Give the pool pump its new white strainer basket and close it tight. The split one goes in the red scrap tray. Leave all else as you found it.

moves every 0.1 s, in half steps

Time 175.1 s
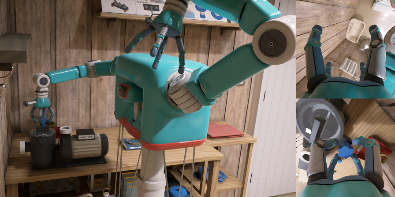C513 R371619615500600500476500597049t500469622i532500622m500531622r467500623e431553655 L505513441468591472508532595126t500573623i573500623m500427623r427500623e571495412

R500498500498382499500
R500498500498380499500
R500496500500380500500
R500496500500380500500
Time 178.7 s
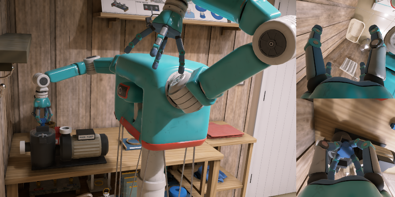C513 R371619616501600500597499478028t500479621i522500622m500521621r479500622e429548655 L505513441468591472508532595126t500573623i573500623m500427623r427500623e571495412

R502496501502608501500
R502496501502612501500
R502496501500612500500
R502496501500612500500
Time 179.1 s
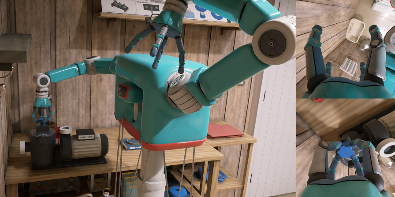C513 R371619616500600500558499419028t500479621i522500622m500521622r479500622e430548655 L505513441468591472508532595126t500573623i573500623m500427623r427500623e571495413

R502496501502612501500
R502496501502612501500
R502496501502612501500
R502496501502612501500
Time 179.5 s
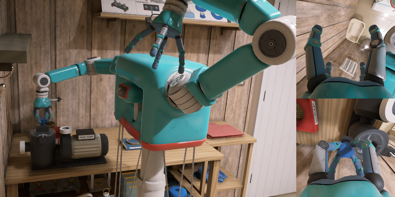C513 R371619616500600500469500405028t500479621i522500622m500521621r479500622e430549655 L505513441468591472508532595126t500573623i573500623m500427623r427500623e571495413

R502496501500612500500
R502496501500612500500
R502496501503612499500
R502496501503612499500
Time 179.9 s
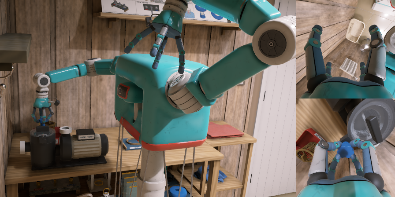C513 R371619616500600500409500459028t500479621i522500622m500521621r479500622e430550655 L505513441468591472508532595126t500573623i573500623m500427623r427500623e571495413

R502496501502612501500e500498500
R502496501502612501500
R502496501500612500500
R502496501500612500500
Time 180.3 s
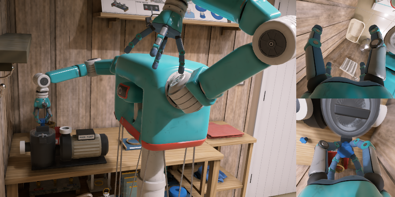C513 R371619616500600500409500541028t500479621i522500622m500521621r479500622e431551655 L505513441468591472508532595126t500573623i573500623m500427623r427500623e571495413

R502496501502612501500
R502496501502612501500
R502496501500612500500
R502496501500612500500t500526483i462499471r537499473
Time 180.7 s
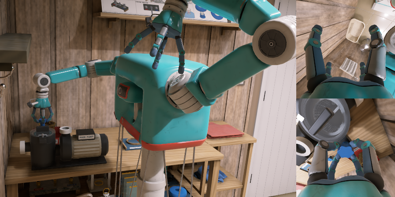C513 R371619616500600500468500595028t500479621i522500622m500521621r479500622e431553655 L505513441468591472508532595126t500573623i573500623m500427623r427500623e571495412

R501496503500612500500
R501496503500612500500e500500500
R501496503500588500500
R501494503500544500500
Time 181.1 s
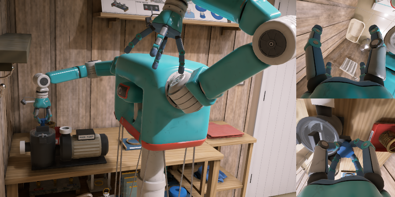C513 R371619616500600500537500593028t500479621i522500622m500521621r479500622e431553655 L505513441468591472508532595126t500573623i573500623m500427623r427500623e571495412

hold
hold
Rt500521489i469499481m500471482r530499482
R501496503500498500500t500507497i488500495m500489495r511500495
R501496503500492500500t500499500i501500500m500501500r499500500
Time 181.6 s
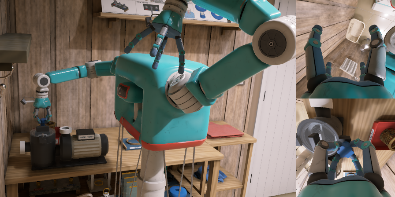C513 R371619616500600500538500593030t500478622i522500622m500522622r478500622e431553655 L505513441468591472508532595126t500573623i573500623m500427623r427500623e571495412

R502496501500484500500t500498500i502500500m500502500r498500500
R502496501500456500500t500497500i502500500m500503500r498500500
R500496500500426500500t500497500i503500500m500503500r497500500
R500498500500402500500t500491500i509500500m500509500r491500500
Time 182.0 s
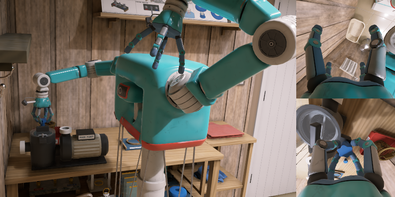C513 R371619616500600500498500600038t500474622i526500623m500525622r474500623e431553655 L505513441468591472508532595126t500573623i573500623m500427623r427500623e571495412

R500498500498388499500t500493501i510500500m500508501r491500500
R502498501498382499500t500494501i506500500m500507501r494500500
R502498501498380499500
R501498498500380500500
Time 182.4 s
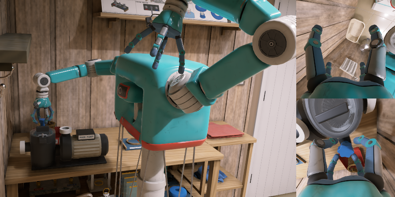C513 R371619616500600500422500562052t500467623i534500623m500533623r467500623e431552655 L505513441468591472508532595126t500573623i573500623m500427623r427500623e571495412

R501498498500380500500
R500498500498380499500
R502498501498380499500
R502498501500380500500
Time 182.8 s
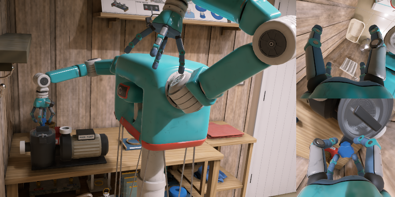C513 R371619616500600500403500477053t500467623i534500623m500533623r467500623e431551655 L505513441468591472508532595126t500573623i573500623m500427623r427500623e571495412

R500496500500380500500e494488498
R500496500498380499500
R500498500498380499500
R502500501500380500500
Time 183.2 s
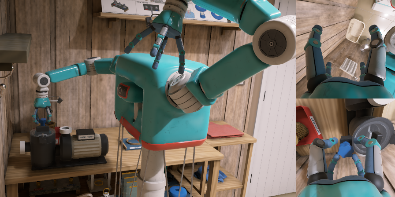C513 R371619616500600500457500410053t500467623i534500623m500533623r467500623e430549655 L505513441468591472508532595126t500573623i573500623m500427623r427500623e571495412

R502498501500380500500
R500496500498380499500
R500498500498380499500
R500498500500380500500
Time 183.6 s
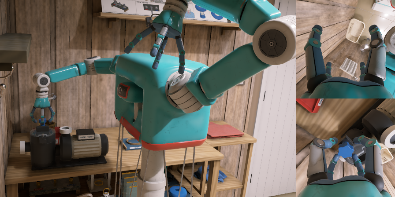C513 R371619616500600500533500406053t500467623i534500623m500533623r467500623e430549655 L505513441468591472508532595126t500573623i573500623m500427623r427500623e571495412

R502498501500380500500
R502498501498380499500
R500498500498380499500
R500496500497380501500
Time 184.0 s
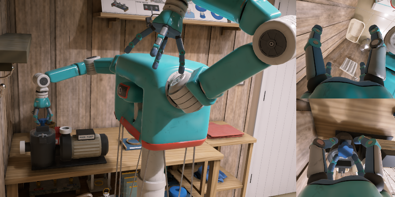C513 R371619616501600500597500477053t500467623i534500623m500533623r467500623e430548655 L505513441468591472508532595126t500573623i573500623m500427623r427500623e571495412

R500496500497388501500
R502498501500430500500
R502498501500474500500
hold
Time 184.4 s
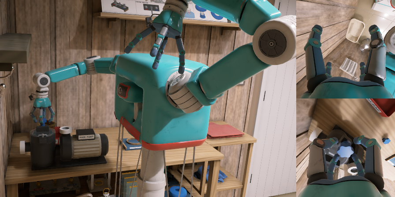C513 R371619616500600500598500520053t500467623i534500623m500533623r467500623e430548655 L505513441468591472508532595126t500573623i573500623m500427623r427500623e571495412

hold
Rt500504500i497500500m500496500r503500500
Rt500512500i489500500m500488500r511500500
hold
Rt500505500i489500500m500493500r511500500
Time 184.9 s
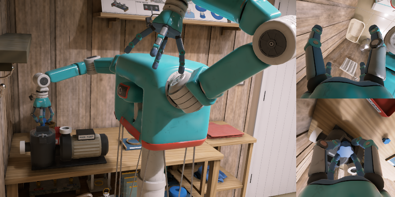C513 R371619616500600500598500520036t500476623i526500623m500525623r474500623e430548655 L505513441468591472508532595126t500573623i573500623m500427623r427500623e571495412

Ri496500500m500495500r504500500
Rt500501500i501500500m500499500r501500500
Rt500512496i486500494m500485494r514500494
Rt500521489i473500485m500472484r528500484
R500498500500506500500t500526485i466500478m500466477r534500477
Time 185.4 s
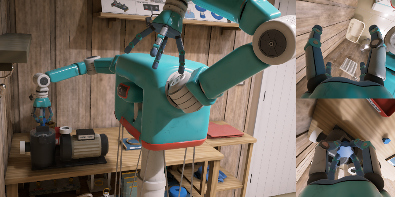C513 R371619616500600500598500520030t500478623i522500622m500521623r478500623e430548655 L505513441468591472508532595126t500573623i573500623m500427623r427500623e571495412

R502498501500534500500t500523486i470500481m500469479r531500480
R502496501502566501500t500517491i477500488m500476486r524500487
R502496501502590501500t500515493i480500490m500479489r521500490e498496499
R502496501500604500500t500516492i479500489m500478488r522500489
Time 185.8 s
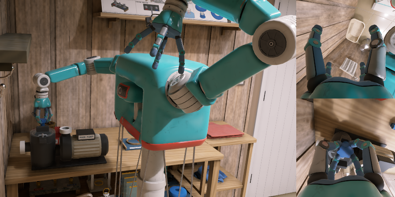C513 R371619616500600500597500477029t500478623i522500622m500521622r478500622e430548655 L505513441468591472508532595126t500573623i573500623m500427623r427500623e571495412

R502496501500610500500m500477488
R503496499500612500500
R502496501502612501500
R502496501503612499500
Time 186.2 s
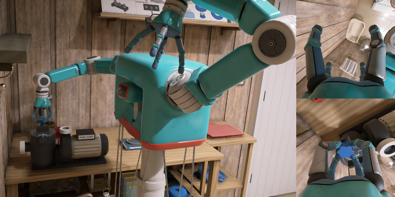C513 R371619616500600500549500413029t500478623i522500622m500521622r478500622e430548655 L505513441468591472508532595126t500573623i573500623m500427623r427500623e571495412

R502496501501612498500
R502498501500612500500t500518491i477500488m500476487r524500487
R502496501502612501500t500517492i478500489m500477488r523500488
R504496502502612501500
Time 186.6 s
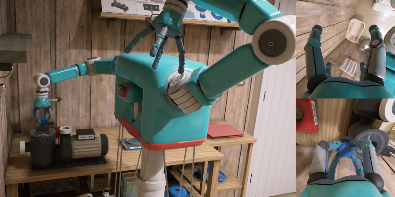C513 R371619616500600500478499402029t500478623i522500622m500521622r478500622e430550655 L505513441468591472508532595126t500573623i573500623m500427623r427500623e571495412

R504496502500612500500t500518491i477500487m500476486r524500487e498500499
R504496502500612500500t500520490i474500485m500473484r527500485
R504496502502612501500t500522488i472500483m500470481r529500482
R504496502503614499500t500523487i470500481m500469480r531500481
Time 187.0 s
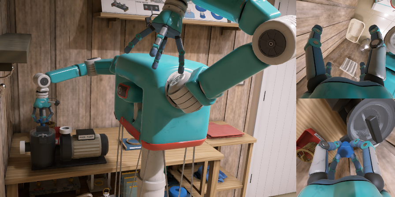C513 R371619616499600500408499460029t500478623i521500622m500521622r478500622e431550655 L505513441468591472508532595126t500573623i573500623m500427623r427500623e571495412

R504496502501612498500i471500482
R504496502500612500500t500522488r530500482
R504496502502612501500e500500500
R504496500502612501500
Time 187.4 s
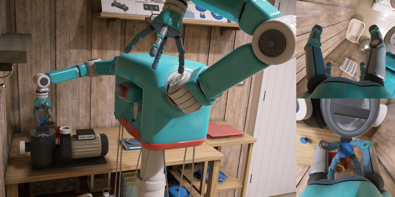C513 R371619616500600500405500531029t500478623i522500622m500521622r478500622e431551655 L505513441468591472508532595126t500573623i573500623m500427623r427500623e571495412

R504496500500612500500
R504496502500612500500
R504496500500612500500m500470481
R504496500500612500500
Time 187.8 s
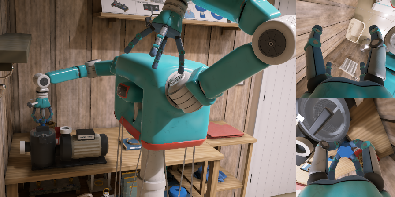C513 R371619616500600500469500595029t500478623i522500622m500521622r478500622e431553655 L505513441468591472508532595126t500573623i573500623m500427623r427500623e571495412

R504496500500612500500
R504496500500604500500e500500500
R504496500500566500500
R504496502501524498500
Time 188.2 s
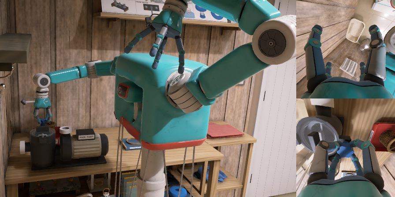C513 R371619616500600500534500594029t500478623i522500622m500521622r478500622e431553655 L505513441468591472508532595126t500573623i573500623m500427623r427500623e571495412

hold
R504496500500500500500
hold
hold
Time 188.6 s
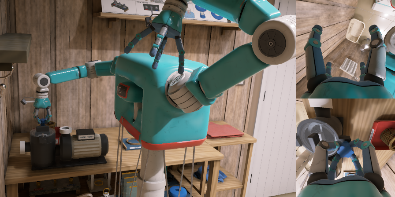C513 R371619616500600500539500592029t500478623i522500622m500521622r478500622e431553655 L505513441468591472508532595126t500573623i573500623m500427623r427500623e571495412

Rt500517492i477500488m500476487r523500488
R504496502500498500500t500506498i492500497m500491497r508500497
R504496502500492500500t500499500i501500500m500501500r499500500
R503496499500484500500t500498500i502500500m500502500r498500500
R503498499500456500500t500497500i502500500m500503500r497500500
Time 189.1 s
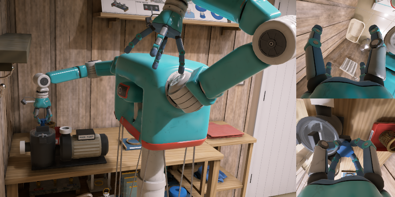C513 R371619616500600500530500595034t500476623i525500623m500523623r476500623e431553655 L505513441468591472508532595126t500573623i573500623m500427623r427500623e571495412

R502498501500426500500t500497500i503500500m500504500r497500500
R500498500498402499500t500492500i509500500m500510500r491500500
R501498498498388499500i510500500
R502498501500382500500t500494500i507500500
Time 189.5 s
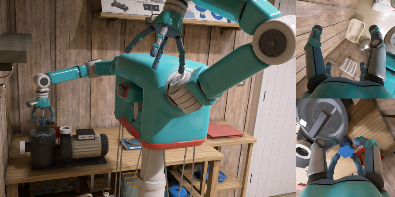C513 R371619616500600500458500591050t500468623i533500623m500531623r468500623e431552655 L505513441468591472508532595126t500573623i573500623m500427623r427500623e571495412

R502498501500380500500i502500500
R500496500500378500500
R500496500498380499500m500501500
R501498498498380499500
